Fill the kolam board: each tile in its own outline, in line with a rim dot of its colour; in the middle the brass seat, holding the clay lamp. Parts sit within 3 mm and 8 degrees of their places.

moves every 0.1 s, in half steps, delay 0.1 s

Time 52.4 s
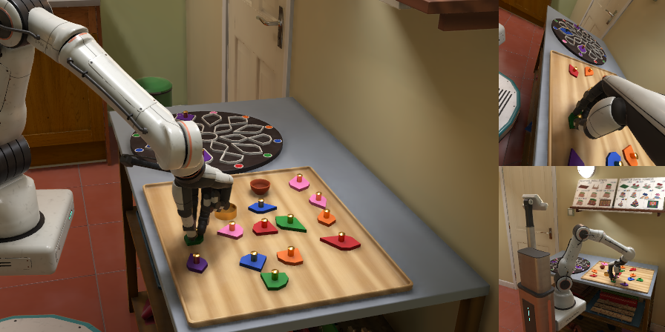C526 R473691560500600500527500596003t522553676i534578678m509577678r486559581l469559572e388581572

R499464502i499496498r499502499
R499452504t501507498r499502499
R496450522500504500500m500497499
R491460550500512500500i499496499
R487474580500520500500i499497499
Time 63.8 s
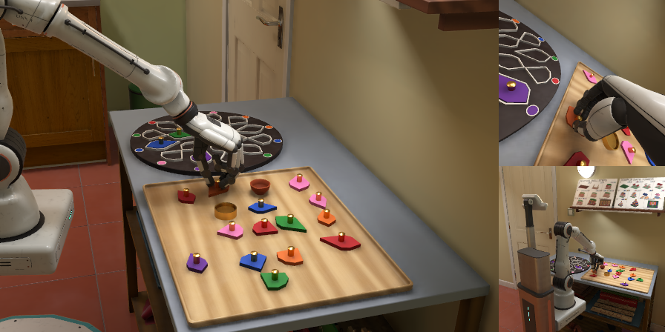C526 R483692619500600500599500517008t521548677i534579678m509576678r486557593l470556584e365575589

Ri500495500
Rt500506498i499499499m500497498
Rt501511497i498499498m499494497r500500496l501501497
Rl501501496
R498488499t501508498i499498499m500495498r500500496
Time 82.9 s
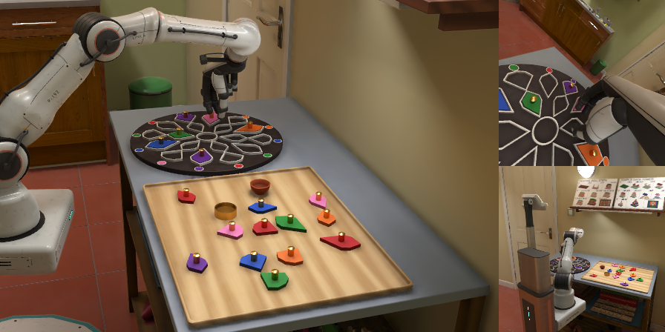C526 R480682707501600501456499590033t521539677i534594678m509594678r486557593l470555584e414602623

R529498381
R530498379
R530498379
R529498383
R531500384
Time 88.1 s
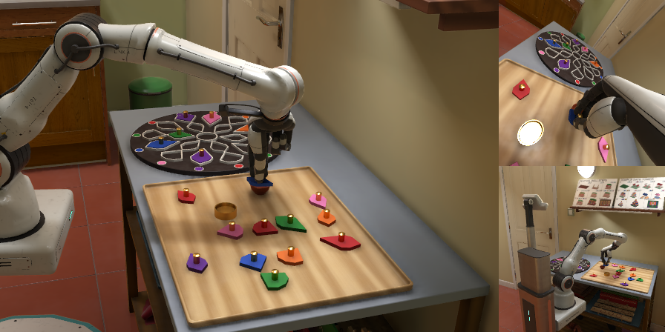C526 R508680609498600499505501600003t522553676i533580678m509577678r486560580l469559573e410591584

R486496563501558496500m500496498r500501499
R487496561501558496500
R487498561501556496500
R485498560501556496500
R486498559501556496500
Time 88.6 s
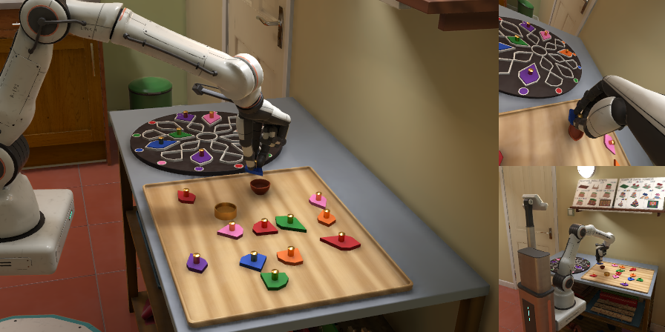C526 R505680626498600500556501583004t522553676i533580678m509577678r486561580l469559573e392581590

R488496551501548496500
R490498547499542497500
R489498543499540497500
R490498541501536498500
R491496537501532498500
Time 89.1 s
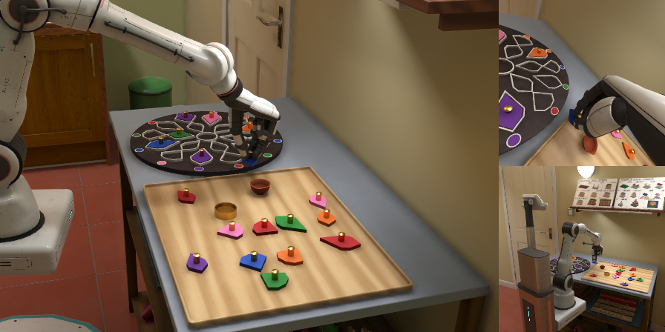C526 R503680639499600500586501552004t522553676i533580678m509577678r486561580l469559573e383578594

R492498533498532499500
R492496533498532499500
R492498533501532498500i500497499m499495497
R492498535501532498500
R492498535500532500500
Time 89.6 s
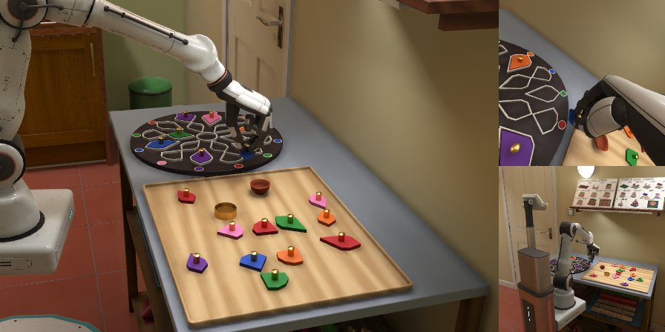C526 R501680649500600500598500521003t522553676i534580678m509576678r486561580l469559573e381578597

R492498542500538500500
R490498545500544500500
R490498552498550499500
R488498557498554499500
R487500561500556500500
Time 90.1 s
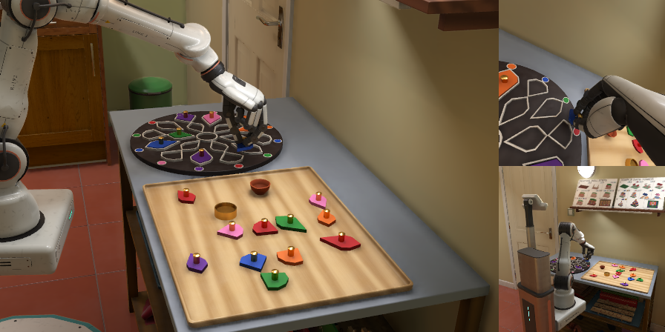C526 R499679661500600500599500483003t522553676i534580678m508576677r486561580l469559573e386581607

R488500559499556502500
R487500561499558502500
R485500560499558502500t498506498m500496498
R485502560499556502500
R487502561501558503500
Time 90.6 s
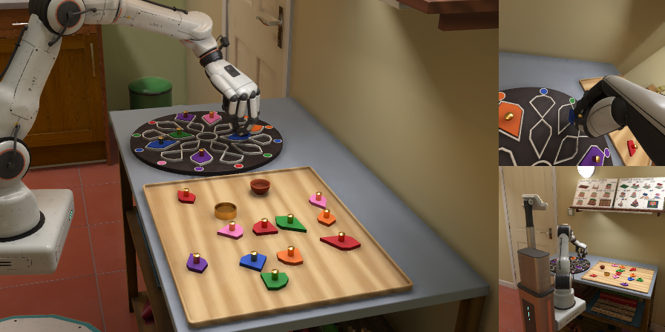C526 R496679678501600500575499434003t521553676i534579678m509576677r486561580l469559573e397593626

R486506557501554504500
R488510553501550504500
R488516547501544504500
R489522536501536503500
R491528525501524503500
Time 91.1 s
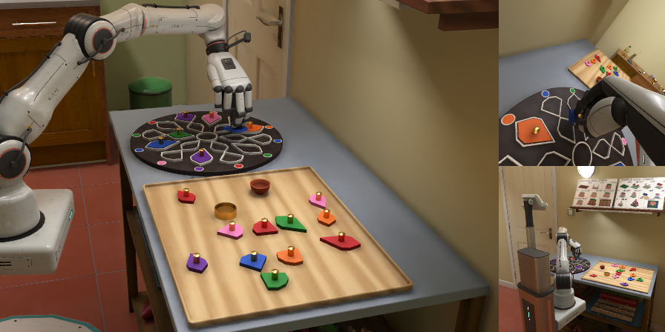C526 R493681693501600500538499407003t521553676i534579678m509576677r486561580l469559573e408615644

R493524513501512503500
R497516503
hold
R499500497
hold
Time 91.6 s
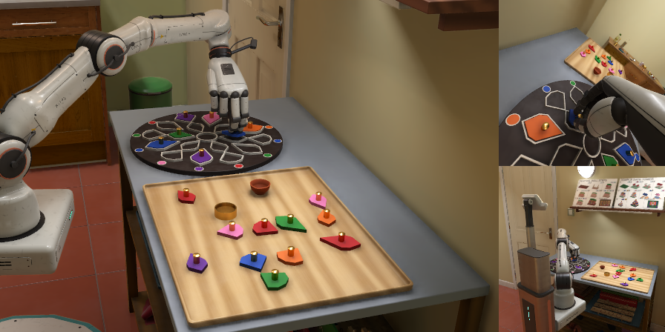C526 R492686695500600500530500405003t521553676i534579678m509576677r486561580l469559573e410620647

hold
R498498499500494500500
R497502501500490500500
R497504501502490501500
R497508501502492501500
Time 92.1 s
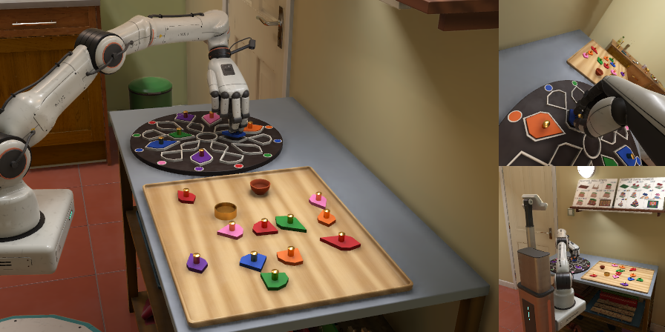C526 R492687696500600500535500406003t521553676i534579678m509576677r486561580l469559573e409618646

R498508499
R498510499
R499508497t500506498
R499506497
hold
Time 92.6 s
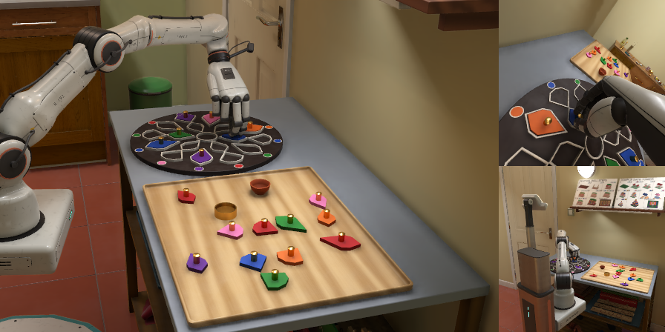C526 R492690696500600500537500407003t521553676i534579678m509576677r486561580l469559573e409617646

hold
hold
Rt500504499i499498499m500496498
Rt500501500i500499500m500499500
Rt500499500i500501500m500501500
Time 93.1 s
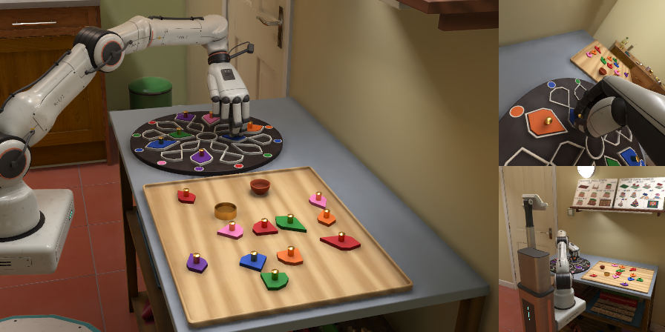C526 R493690696500600500537500407004t521553676i534579678m509576677r486561580l469559573e409617646

Rt500499500i500502500m500502500
Rt500498500i500503500m500502500
Rt500498500i500503500m500503500
Rt500494500i500506500m500508500r500499502l500499502
Rt500489500i500513500m500515500r500498506l501498505
Rm500517500r500498505l500498504
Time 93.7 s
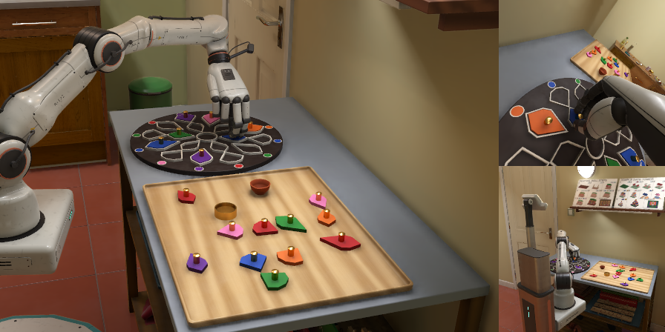C526 R493690696500600500537501407019t521546676i534587678m509586677r486559582l469558575e409617646

Ri500507500m500509500r500498509l501498508
Rm500502500
Rt501499500r500499506l501499506
Rr500500503
R497490497r500500503
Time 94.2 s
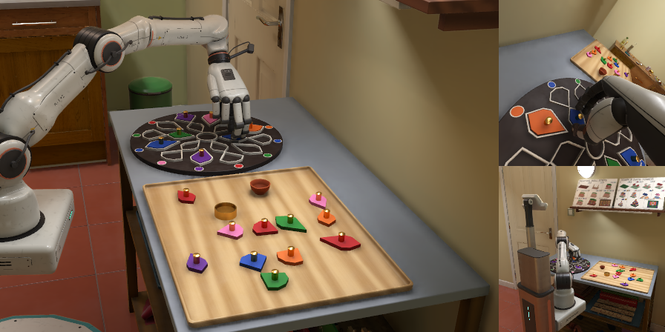C526 R493690696500600500537501407033t521540676i534594678m509594677r486557592l470555584e409617646

R497480497
R499470497
R500468494
R509470475l500500501
R519476454498498499500
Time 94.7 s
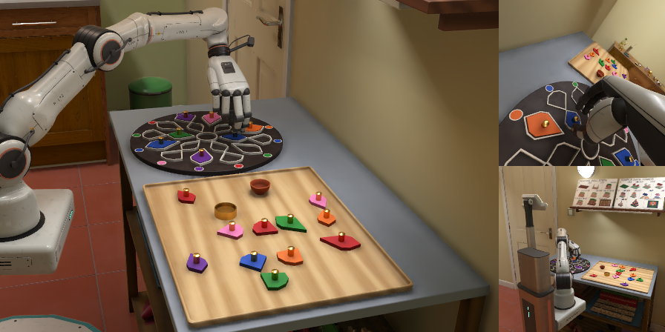C526 R494682693500600500537500407033t521540676i534594678m509594677r486557594l469555585e409615644

R532486422
R542494400
R549496386
R549496384
R550498382500498500500
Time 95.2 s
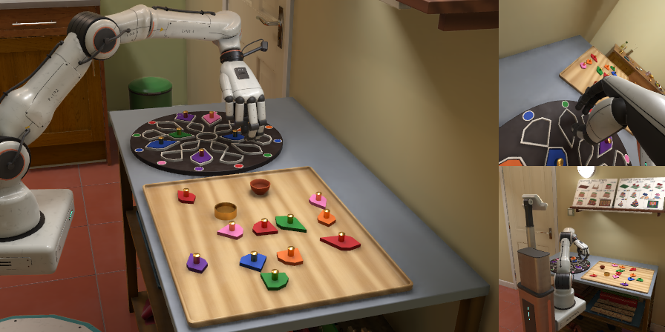C526 R505682668500600500538500407033t522540676i534594678m509594677r486557594l469555585e410603630

R549498384
R548496381499500497500
R548496381499500497500
R550496382
R549498384
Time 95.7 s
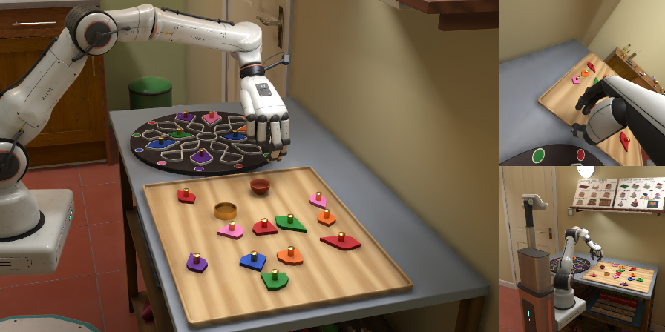C526 R519682636499600501539501408033t522540676i534594678m509594677r486557594l469555585e412598616

R549498384
R551498380499498497500
R551496380
R550496382
R551498385
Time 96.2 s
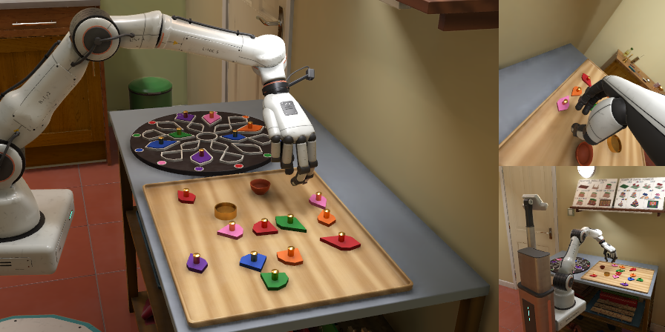C526 R533681604499600501540501408033t522540676i534594678m509594677r486557594l469555585e418598604

R551498385
R550498382497498497500
R549498384
R551500385
R549504392
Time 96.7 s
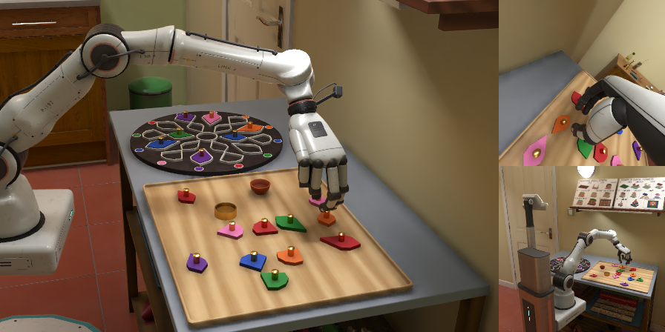C526 R547682573499600501541501409033t522540676i534594678m509594677r486557594l469555585e427605593

R536508415
R525510441499498497500
R512508472
R503506491
R500502500
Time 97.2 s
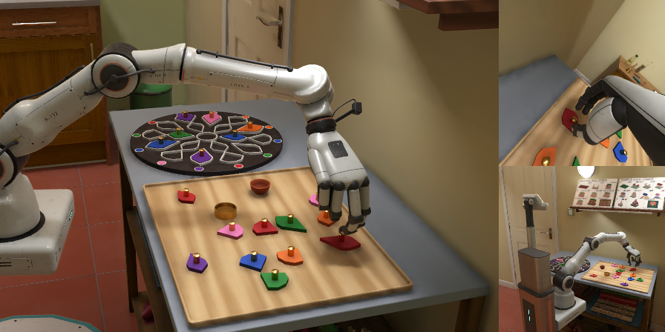C526 R554684559500600501542501409033t522540676i534594678m509594677r486557594l469555585e432611587

R499500502
hold
hold
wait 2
R498506499t500504500i500496500m500496500
R499514502
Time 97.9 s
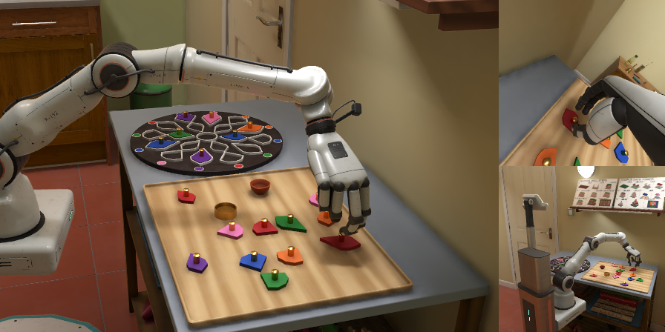C526 R554685559500600500542500409033t522540676i534594678m509594677r486557594l469555585e432611587

R499522502t500504500m500496500
R499524502t500504500i500496500m500496500
R497522501m500496500
R498516499t500503500i500496500m500496500
R498506499t500503500i500496500m500496500
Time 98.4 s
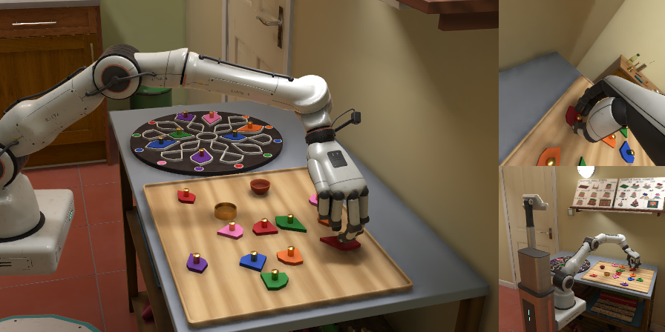C526 R554691560500600500542500409020t522546676i534588678m509587678r486557594l469555585e432612588

R498500499500502500500t499504500i500496500m500496500
Ri500496500m500496500
R500498500t500504500i500496500m500496500
Rt500504500i500496500m500496500
Rt500504500i500496500m500496500
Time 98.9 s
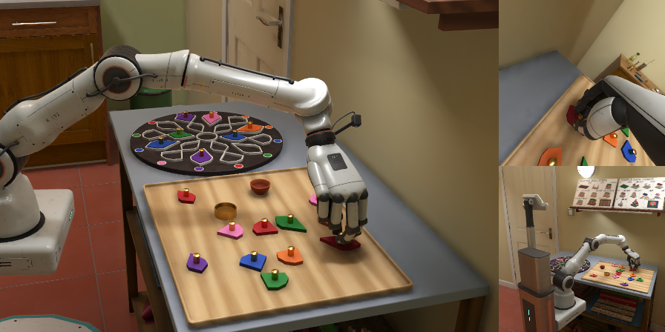C526 R554692559500600500541500409009t521551676i534582678m509581678r486557594l469555585e433613588

Rt500499500i500496500m501500500
Ri500495500m500501500
Rt500503499i499500499m500499499
Rt501509498i499499499m500496499r500500498l501500498
Ri499500499r500500496l501501496
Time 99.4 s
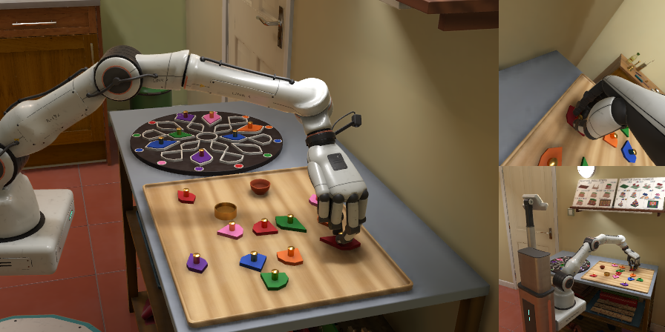C526 R554692559500600500541500409007t521551677i534578678m509581678r486557594l469555585e433613588

R498486499t501507499r500500496
R498472499i499497499r500500496l501501496
R495454502500498500500t500506498m499496498r500500496l501501497
R490448509500494500500r500500496l500501497
R479452529500484500500r500501496l500501497
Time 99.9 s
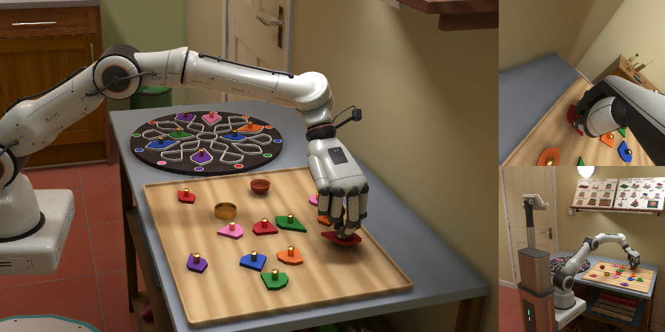C526 R554685560500600500542500409005t522553677i533579678m509580678r486557588l470557579e431610588

R463466551500474500500r499501496l500501497
R446478574500464500500t499507498i500496499m500496498r499501496l500501497
R437490588500456500500r499501496l500501497
R433498595500452500500l500501497
R429500598502450501500r500502498
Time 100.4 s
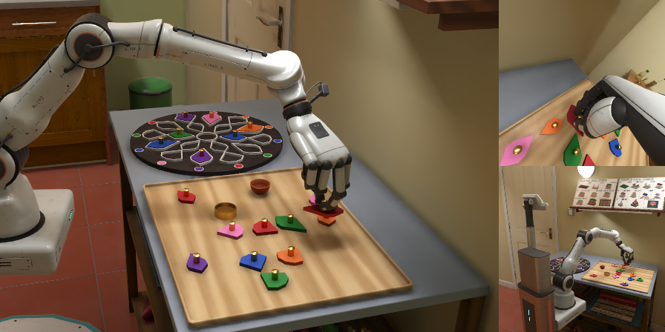C526 R541679578500600499568499427004t521553676i534578678m509580678r486558582l469559574e411591592

R426498601502448501500
R427496599502448501500
R428498602502448501500i499498499r500502499
R428498602502448501500
R428498602503446503500
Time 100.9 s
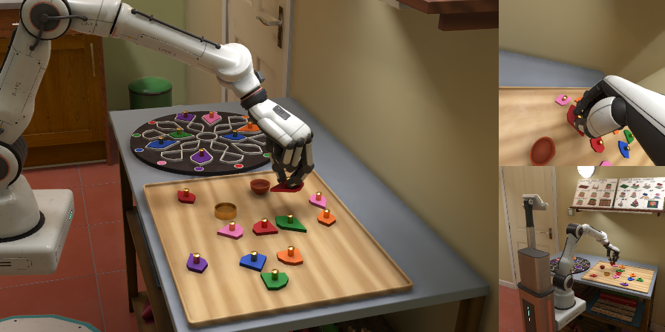C526 R522679605501600499595499468004t521553676i534578678m509580678r486561580l469559573e390581594

R425498603503446503500
R428498602504448501500
R428498602504448501500
R427496604503446503500
R427498604503446503500
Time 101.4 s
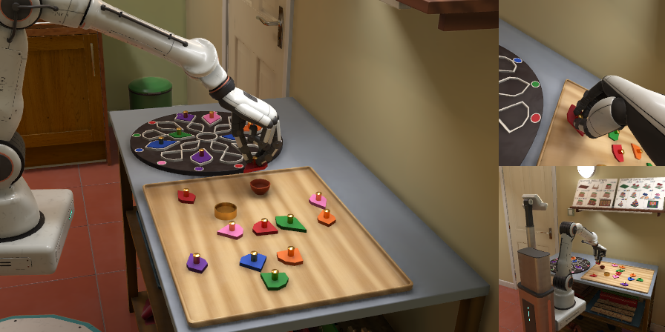C526 R502679633501600498598499517005t521553676i534578678m509580678r486561580l469559573e377577594

R429498604504446501500
R428498602504448501500
R427496604503448503500
R427496604503446503500
R429498604505446504500
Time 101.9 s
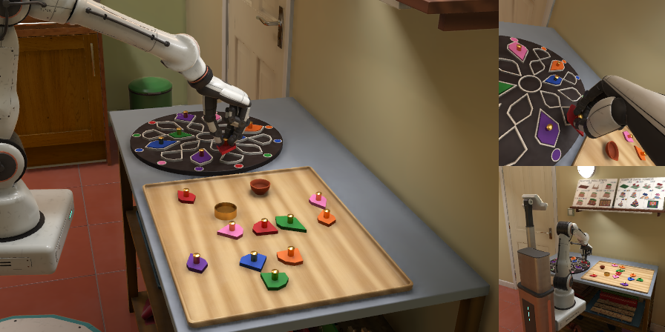C526 R482679661501600498578501562005t521553676i534578678m509580678r486561580l469559573e373576595

R427498606505446504500
R427498604503448503500
R427496606503446503500
R430498603503446503500
R427498606505446504500
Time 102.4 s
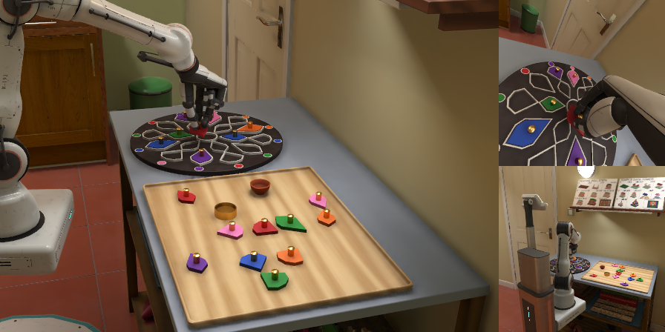C526 R463679689501600498538502592005t521553676i534578678m509580678r486561580l469559573e377578601

R431502601505448504500
R432508597503450503500
R445516578503460503500
R460522558504472501500
R479520531506484502500
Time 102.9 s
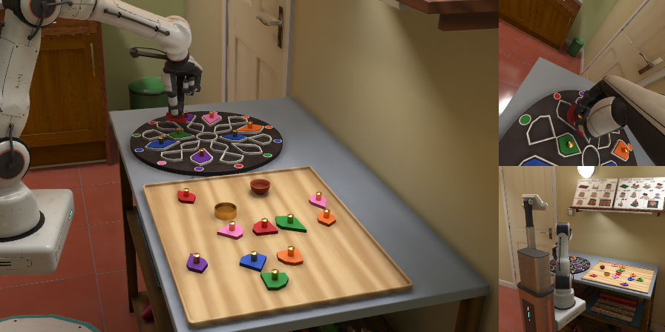C526 R446682714501600498495502600005t521553676i534579678m509580678r486561580l469559573e384582613

R492516512
R499508502
hold
hold
R497498497500496500500
